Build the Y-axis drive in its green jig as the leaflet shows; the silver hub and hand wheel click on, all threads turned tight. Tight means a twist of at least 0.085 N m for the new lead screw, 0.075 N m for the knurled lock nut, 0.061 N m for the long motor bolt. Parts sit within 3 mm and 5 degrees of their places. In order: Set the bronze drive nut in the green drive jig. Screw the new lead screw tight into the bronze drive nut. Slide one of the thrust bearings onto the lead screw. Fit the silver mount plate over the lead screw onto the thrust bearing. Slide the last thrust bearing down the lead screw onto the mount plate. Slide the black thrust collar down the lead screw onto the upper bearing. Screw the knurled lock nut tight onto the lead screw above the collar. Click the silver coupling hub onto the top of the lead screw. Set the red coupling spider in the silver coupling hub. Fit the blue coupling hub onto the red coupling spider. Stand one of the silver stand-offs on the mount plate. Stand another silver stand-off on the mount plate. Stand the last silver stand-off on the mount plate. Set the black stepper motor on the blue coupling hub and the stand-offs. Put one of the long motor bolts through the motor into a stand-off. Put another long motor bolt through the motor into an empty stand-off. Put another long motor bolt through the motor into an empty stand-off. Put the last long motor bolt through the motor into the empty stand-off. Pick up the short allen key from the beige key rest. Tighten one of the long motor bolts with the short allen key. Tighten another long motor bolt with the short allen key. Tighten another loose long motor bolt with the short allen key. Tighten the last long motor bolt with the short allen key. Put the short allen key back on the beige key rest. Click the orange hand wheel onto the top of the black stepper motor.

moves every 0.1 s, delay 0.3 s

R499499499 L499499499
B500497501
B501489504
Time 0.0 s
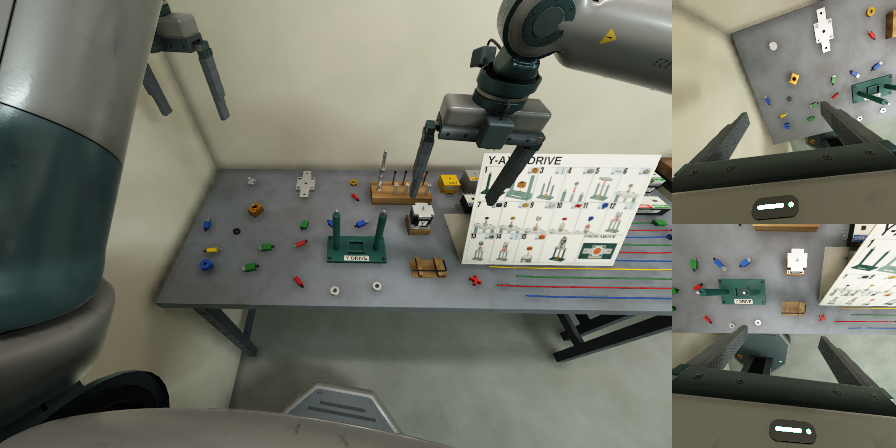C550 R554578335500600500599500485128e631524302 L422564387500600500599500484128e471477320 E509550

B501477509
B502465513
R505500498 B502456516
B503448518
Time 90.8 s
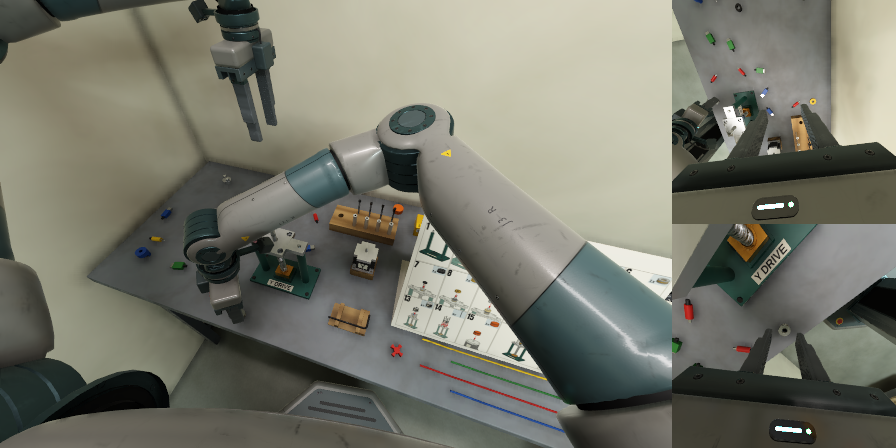C550 R442641306487599495536500407042e529547328 L460571381500600500531500595060e392509331 E509550

R501514499e503527499
hold
hold
hold
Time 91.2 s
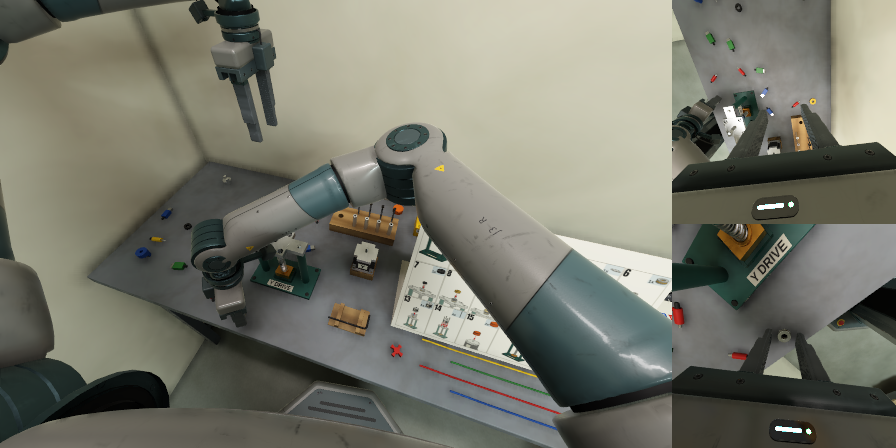C550 R442647306487599495536500407042e529554328 L461571381500600500531500595060e392509331 E509550

R501499499500500500460
R501499499500500500460
R501499499500500500472
hold
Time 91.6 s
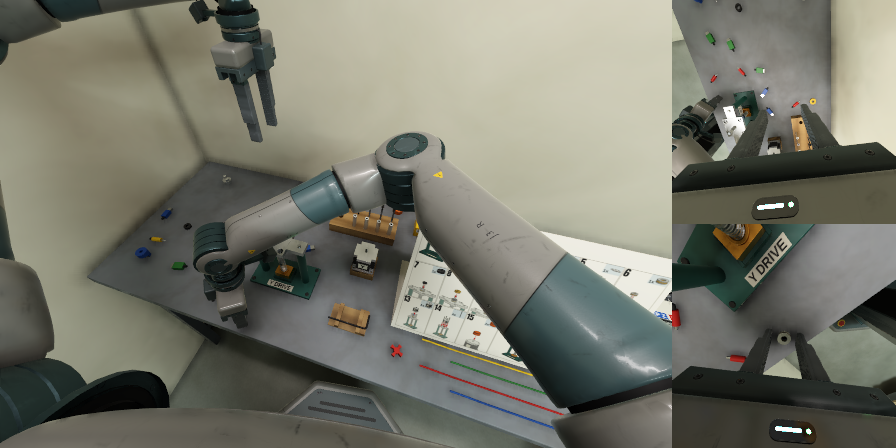C550 R442649305487599495536500407042e530557327 L460571381500600500531500595060e392509331 E509550

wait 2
R501492499
R501483500
R504466503
R508452507
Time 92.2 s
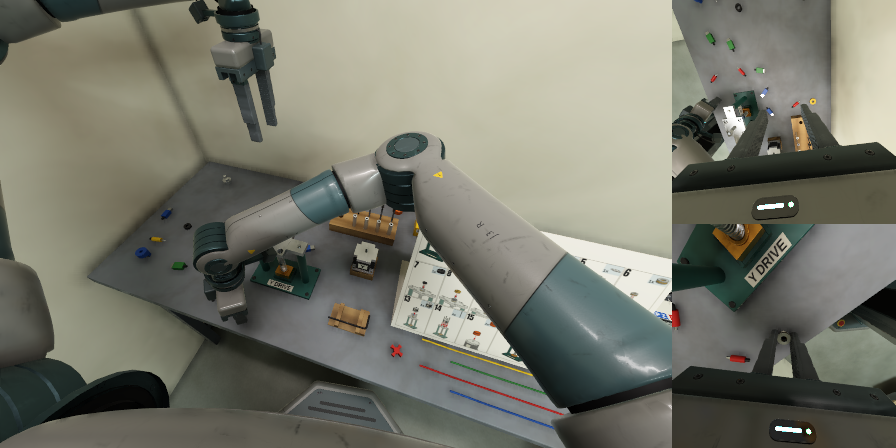C550 R442649305487599495536500407022e530557327 L460571381500600500531500595060e392509331 E509550

R512441512
R516435515
R518433517
R519432518
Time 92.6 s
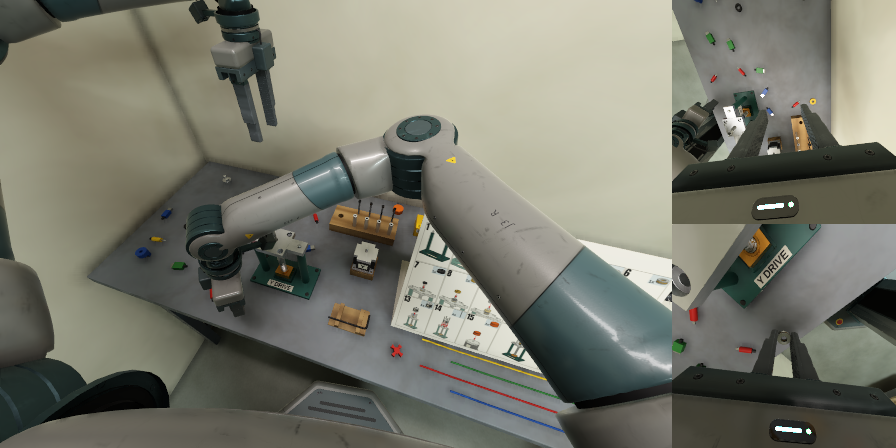C550 R444637307487599495536500407022e532551328 L461571381500600500531500595060e392509331 E509550

R519432518
R518432519
R518434519
R520439520
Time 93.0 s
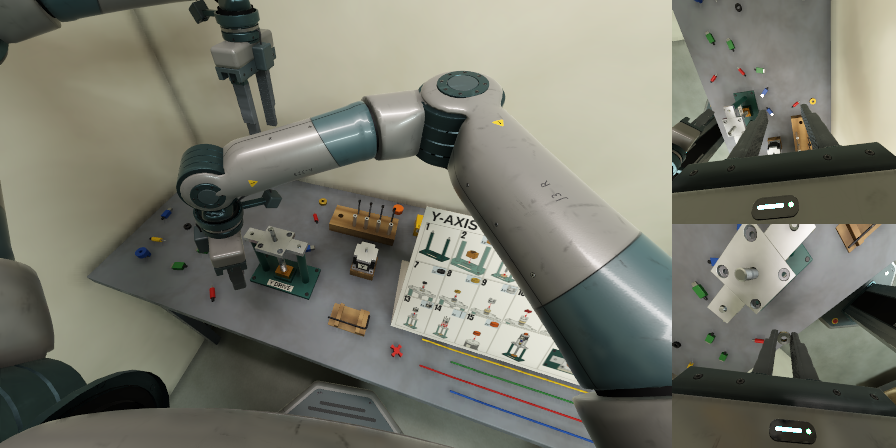C550 R449614313487599495536500407022e540538330 L460571381500600500531500595060e392509331 E509550

R525453525
R529469529
R530490531
R526507527
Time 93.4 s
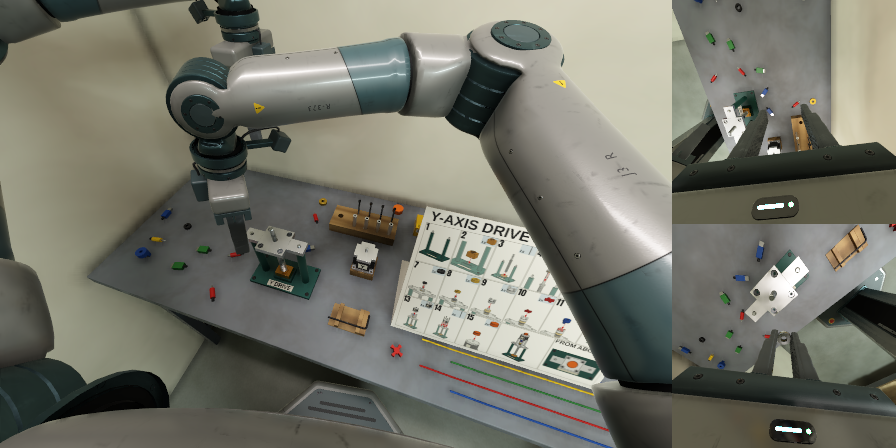C550 R455595320487599495536500407022e548525330 L460571381500600500531500595060e392509331 E509550

R518517517
R509519508
R503513502
hold
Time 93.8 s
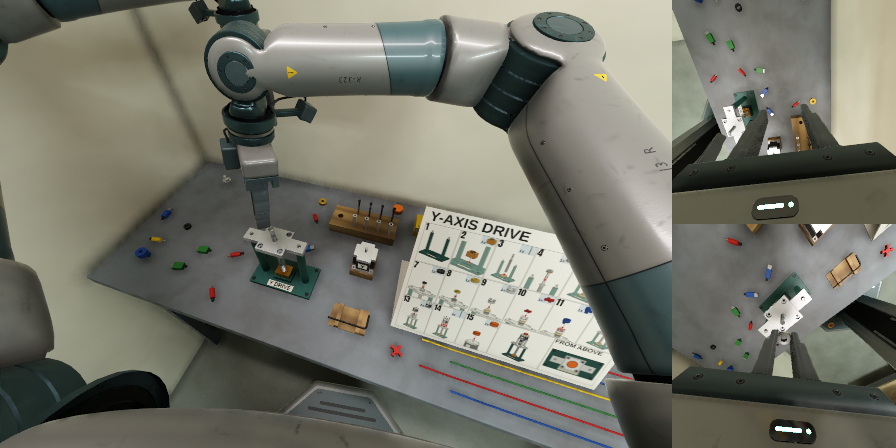C550 R465589331487599494536500407022e558523330 L460571381500600500531500595060e392509331 E509550

hold
hold
hold
R501504498
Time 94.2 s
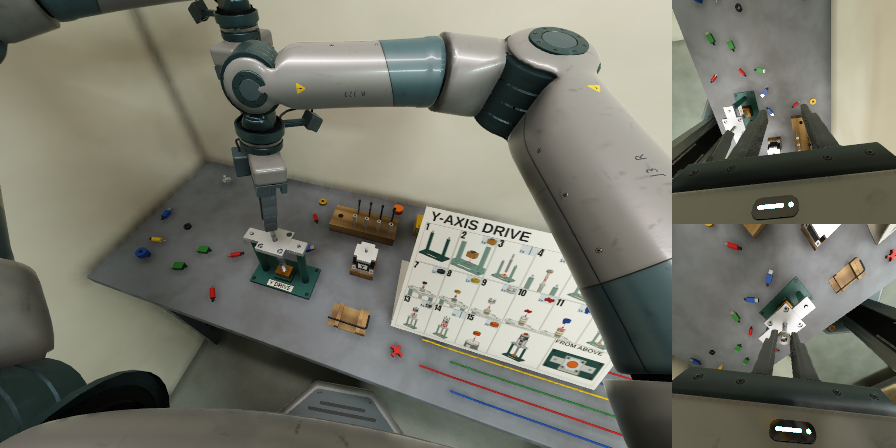C550 R466594332487599495536500407022e560527331 L460571381500600500531500595060e392509331 E509550

R501508497
R501511497
R501512498
R501517499
R501523499
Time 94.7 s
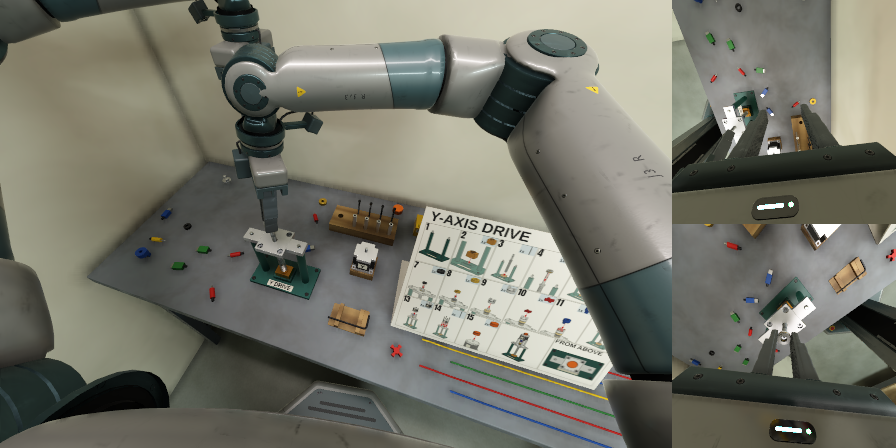C550 R466595332487599495536500407022e560528331 L460571381500600500531500595060e392509331 E509550

R501525499
R501522499
R501514499
hold
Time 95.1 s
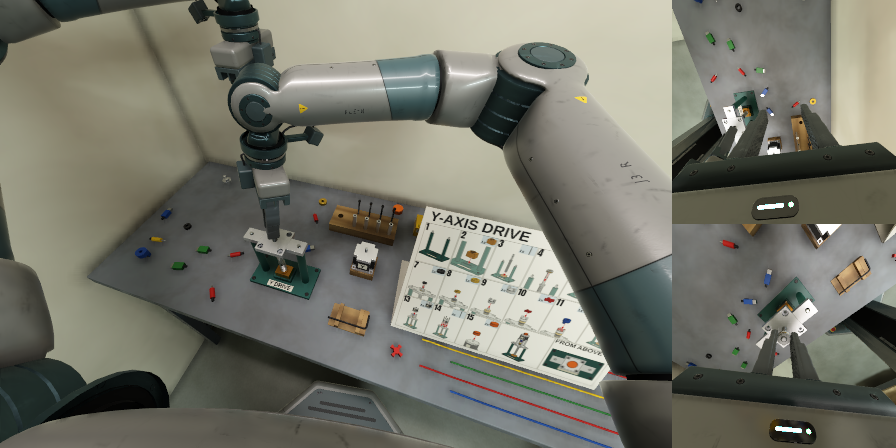C550 R466601332487599495536500407022e560531331 L460571381500600500531500595060e392509331 E509550

hold
hold
R501499499500501500513 L496504498500500500480
R501498499 L488510498
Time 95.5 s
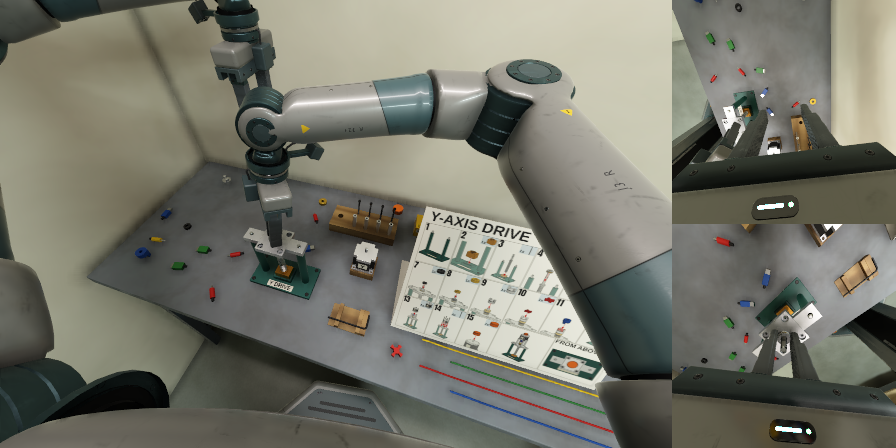C550 R466607332487599495536500407022e560535332 L460571381500600500531500595060e392509331 E509550

R501491499 L474521497
R500482499 L462531496
R501467499 L452540495e465524485
R503458501 L448544494
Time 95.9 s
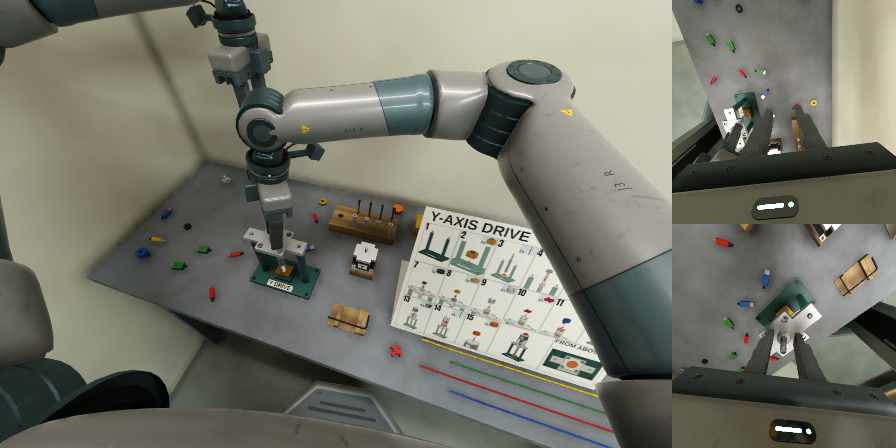C550 R466607332487599495536500407035e560535332 L458573381500600500531500595040e390510330 E509550

R513461509501499499500 L446545494
R524473517501499498525 L445546494
R538487530501500497500 L445546494
R549498539501500496500e532499498 L445547495
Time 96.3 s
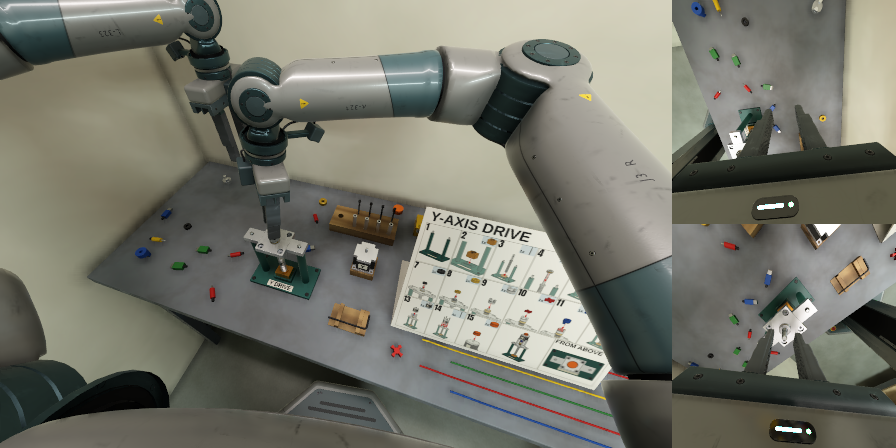C550 R467596333487599495536500407035e560530331 L442587380500600500531500595040e378518325 E509550

R557504546502500496500e536501497 L444546495
R560506547502500496500 L444546494e475524477
R560505548502500496500 L444546494e477521476
R559505548502500495500 L444546494
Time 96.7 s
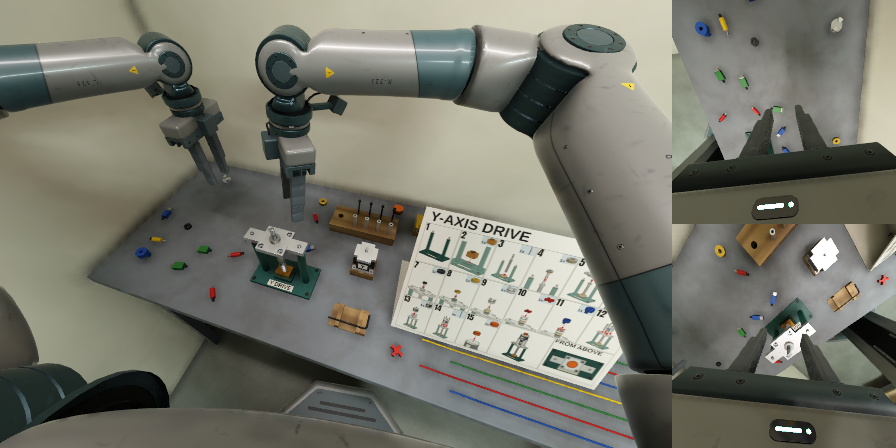C550 R478592342490599496536500407060e568526330 L425602379501600500531500595040e366528317 E509550

R557505546502500495500 L444547494
R553505542502500495500 L445546495
R542504533502500496500 L451545495
R530502522 L460543496
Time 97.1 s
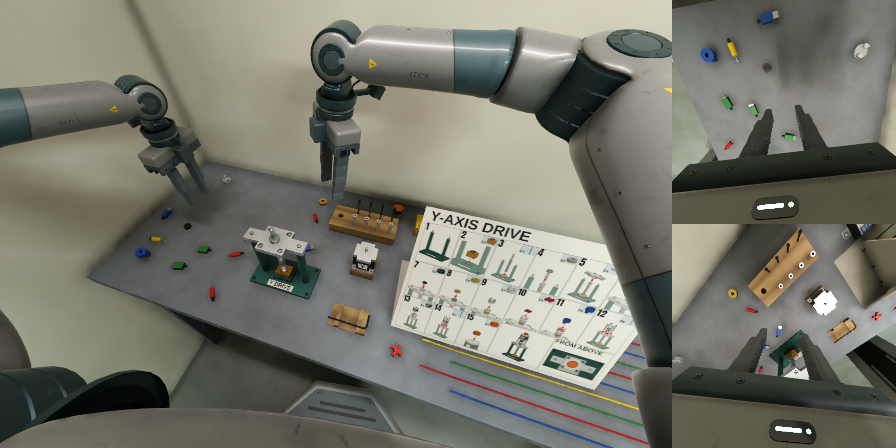C550 R500594361495600498536500407060e581527329 L402620377501600500531500595040e357536308 E509550

R516500511 L474536497
L487527498
L496515498
R501499499
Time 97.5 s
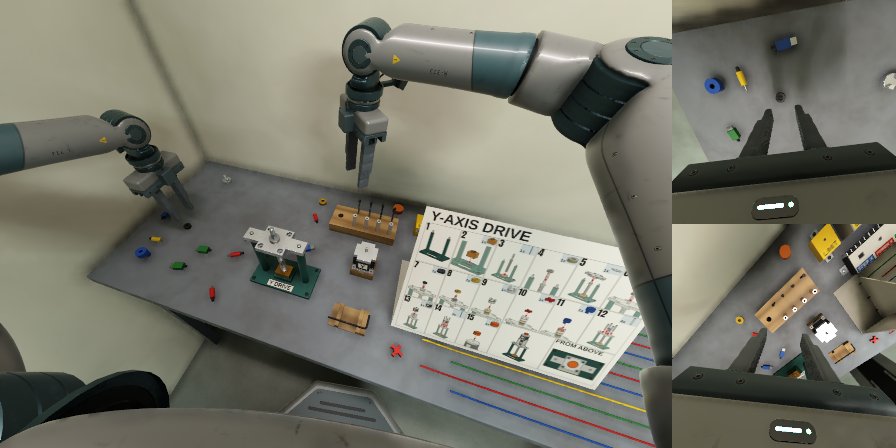C550 R513596371499600499536500407060e587528327 L387634376501600499531500595040e352543301 E509550

hold
hold
L500506500
L500513500e504503508
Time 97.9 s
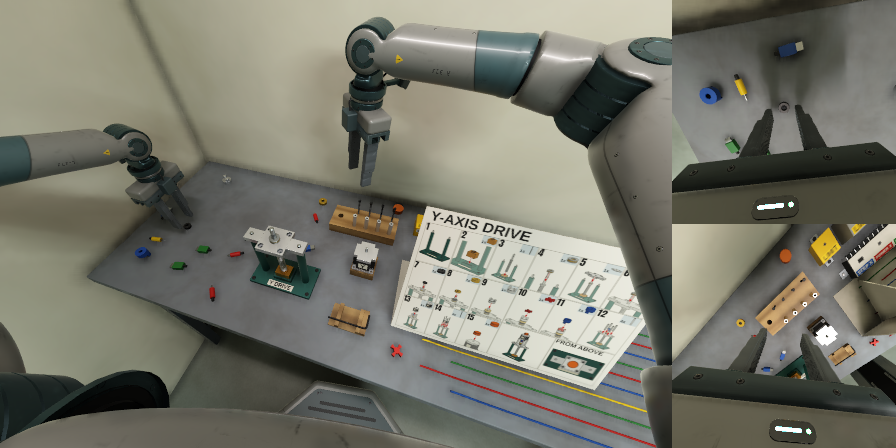C550 R515596373500600500536500407060e588528327 L384642375500600500531500595040e352546301 E509550

L500519500e506503510
L500518500
L500512499
R501499499
hold
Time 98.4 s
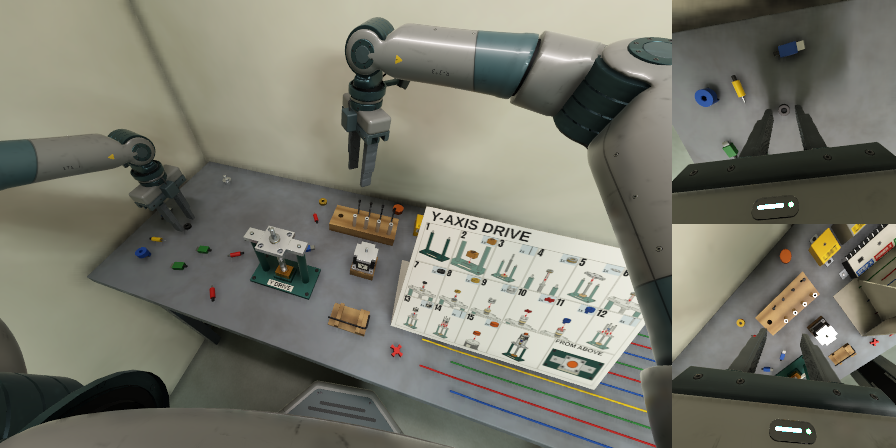C550 R515596373500600500536500407060e588528327 L384645376500600500531500595040e352546303 E509550

hold
L501498499500500500460
hold
hold
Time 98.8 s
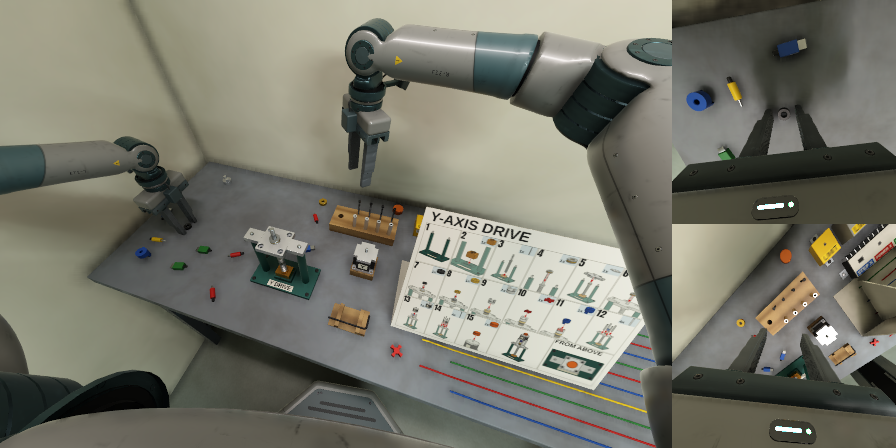C550 R515596373500600500536500407060e588529327 L383650376500600500531500595040e353547303 E509550

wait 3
L501491499
L504482497
L514469492
L527461485
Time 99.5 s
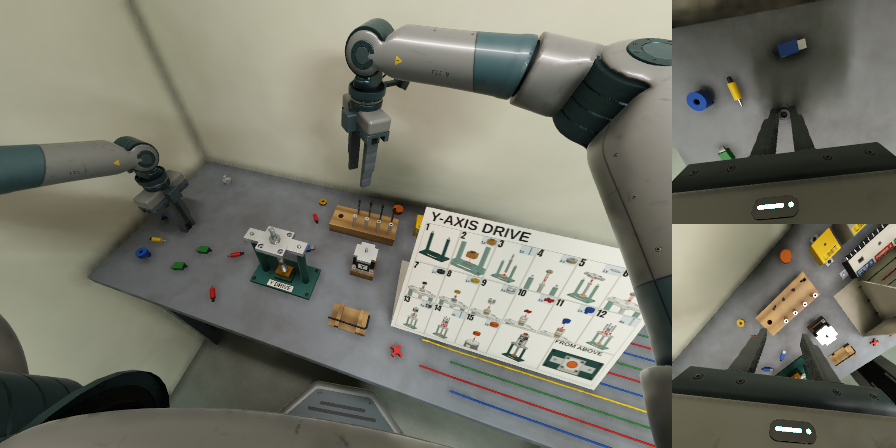C550 R515596373500600500536500407060e588529327 L383650376500600500531500595020e353547303 E509550

L542457478
L553457473
L558459469e504486505
L560460468e507484509
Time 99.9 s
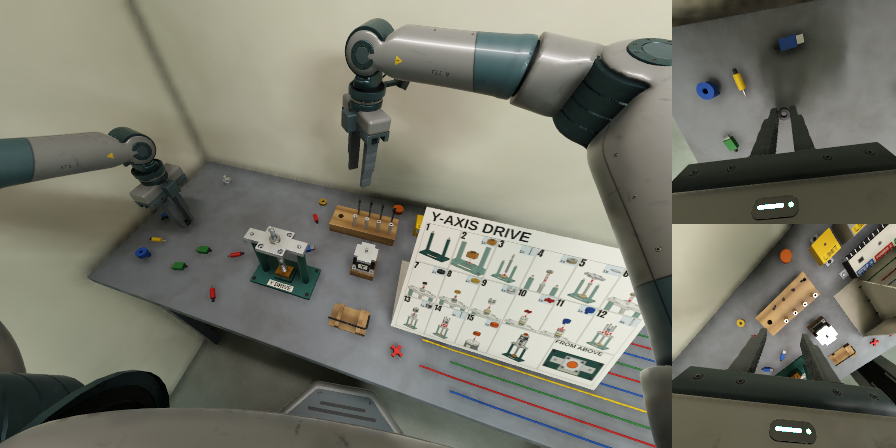C550 R515596373500600500536500407060e588529327 L387641374500600500531500595020e352545301 E509550

L561460468499500500500
L561460468
L561459468
L561459468e520478524
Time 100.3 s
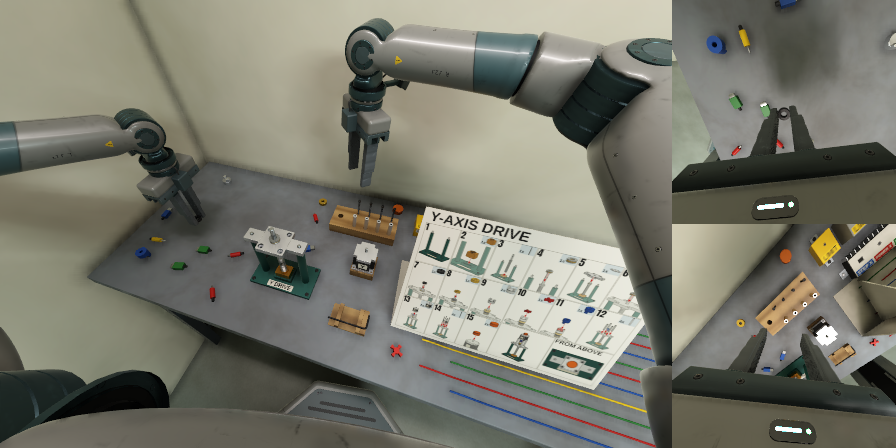C550 R515596373500600500536500407060e588529327 L406627364500600501531499595020e351540301 E509550

L561460467e526476528
L562460467e530472530
L562460467e534470531
L561460468e538468531
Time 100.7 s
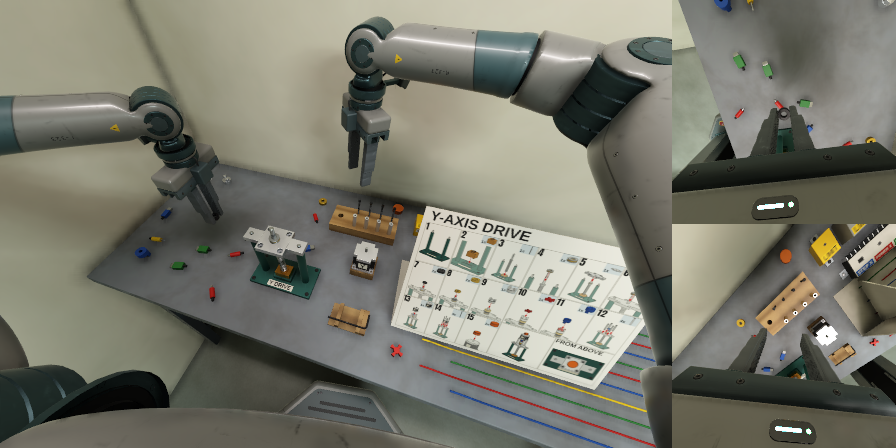C550 R515596373500600500536500407060e587528327 L426613354500600500531500595020e356534307 E509550

L560461469e542467530
L557464470e543468528
L548475475
L536488480
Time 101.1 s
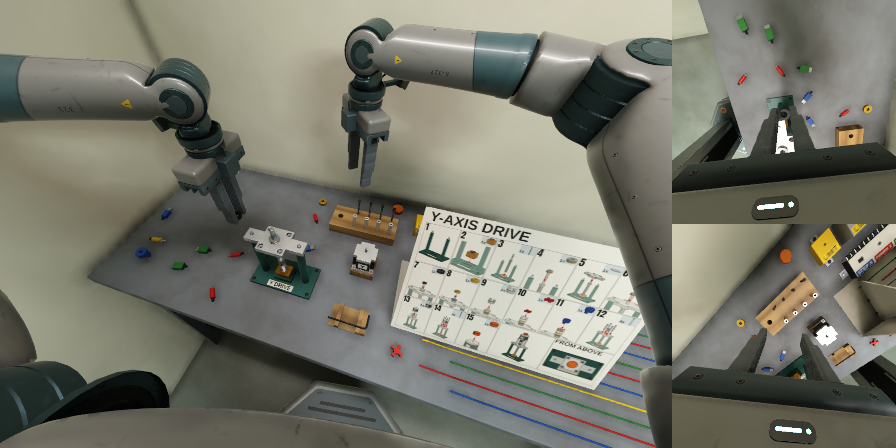C550 R515596373500600500536500407060e587528327 L447600343500600500531500595020e367523317 E509550

L522503487
L512512493
L505512497
hold
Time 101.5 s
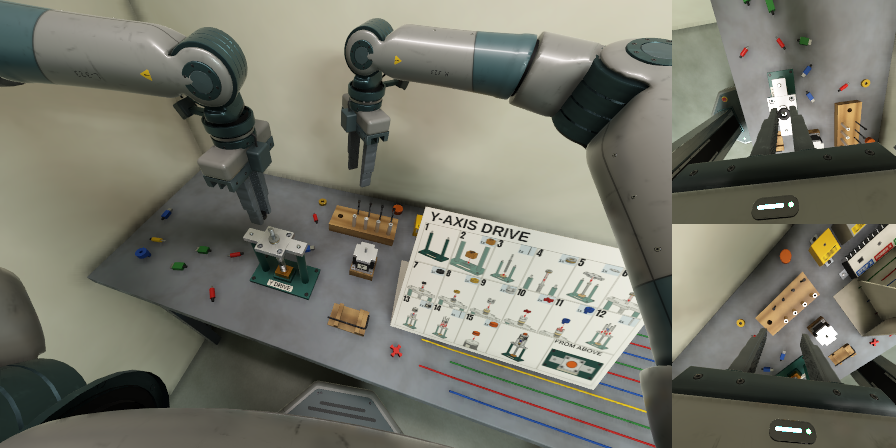C550 R514596373500600500536500407060e587529327 L464591334500600500531500595020e380514325 E509550

hold
hold
hold
L500503498
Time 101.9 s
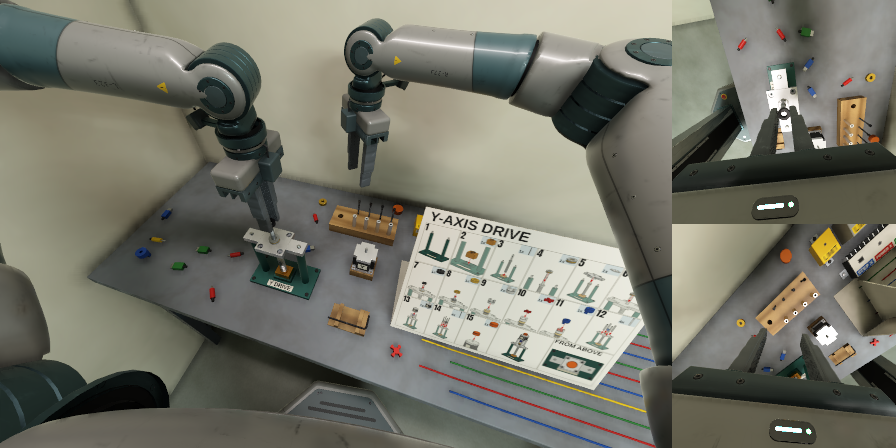C550 R514596373500600500536500407060e587529327 L467594333500600499531500595020e383515328 E509550

L500507498
L500509498
L500510498
L501514498
L501518498e502508504
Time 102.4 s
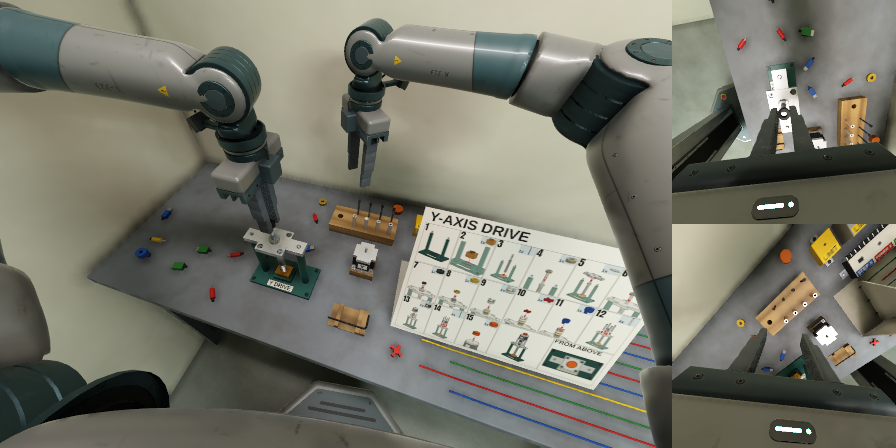C550 R514596373500600500536500407060e587529327 L467596332500600500531500595020e383516328 E509550

L501520499
L501518499
L501511499
hold
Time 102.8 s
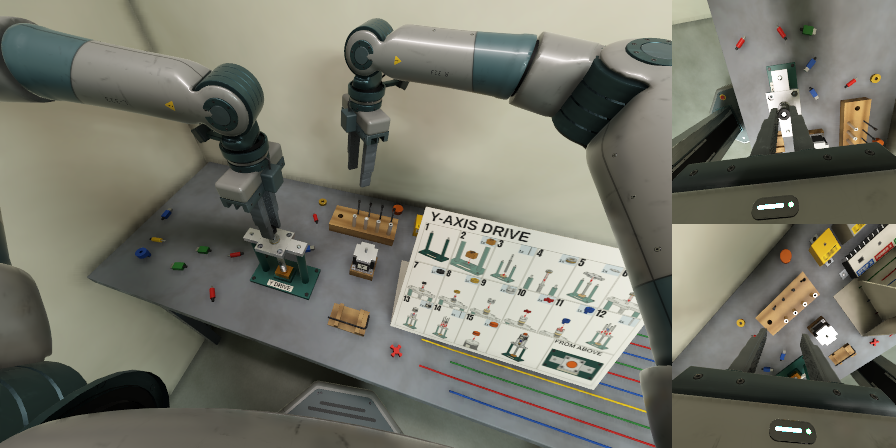C550 R514596373500600500536500407060e587529327 L466601332500600500531500595020e383519329 E509550

hold
hold
R507499498 L501499499500500500513
R514499497 L501498499
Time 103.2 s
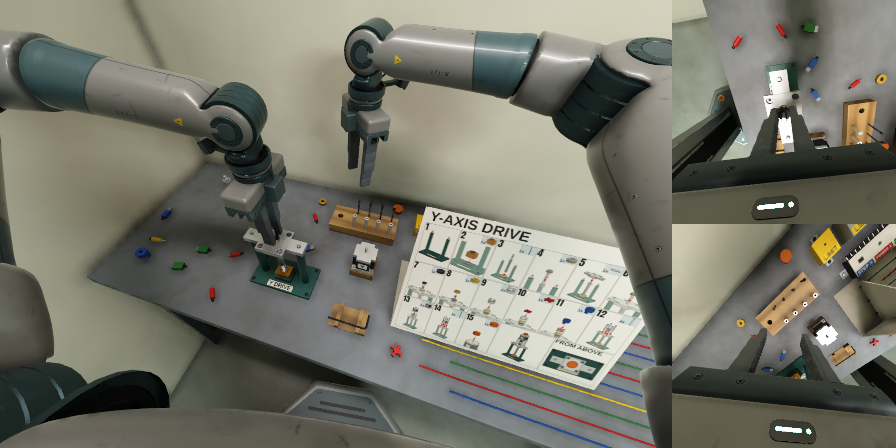C550 R514596373500600500536500407060e587528327 L467605332500600500531500595020e384521330 E509550

R528499495 L501491499
R540499492 L501481499
R553499490 L502468502
R560499489 L504460507501500501511
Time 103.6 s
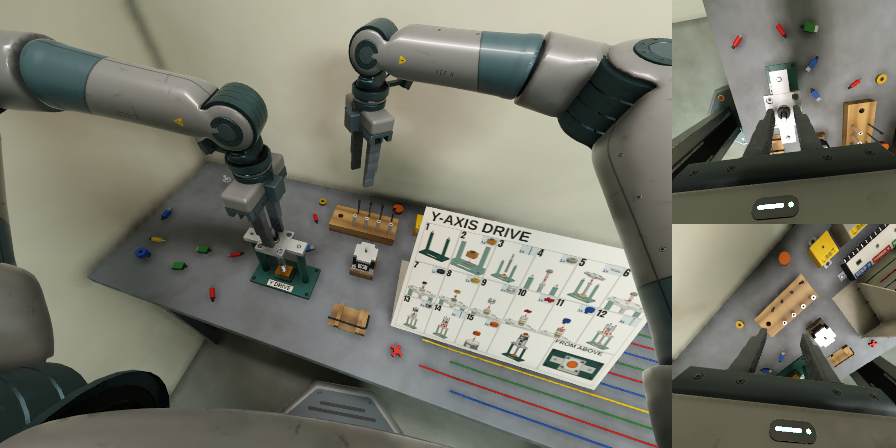C550 R517596372500600500536500407060e589528327 L467605332500600499531500595033e384521330 E509550

R560499490 L509466522500498501500e509484501
R554499490 L514478538500496500500e517490507
R541499493 L519493555500493500500e525498515
R527500495 L521503566500492500500e530505520
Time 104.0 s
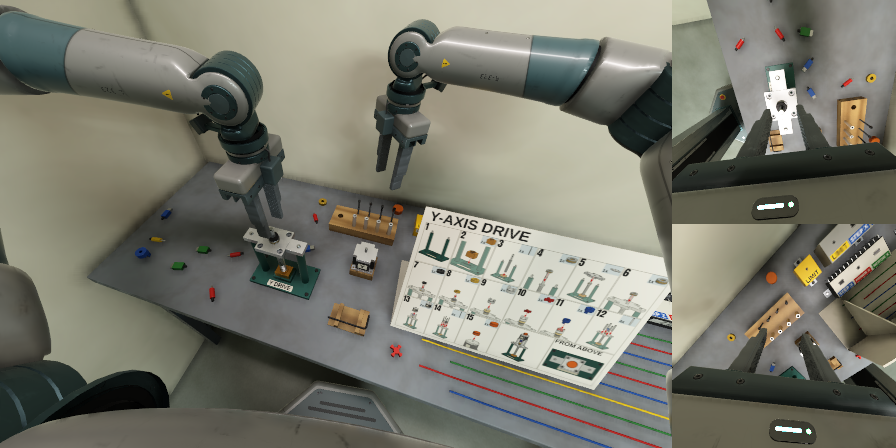C550 R535596370499600500536500407060e603529322 L467595334500600500531500595044e383517328 E509550

R514499497500500499500 L522516569501492500500e535513524
L521528567501492500500e536520525
L520540561501492500500
L518549557501491500500
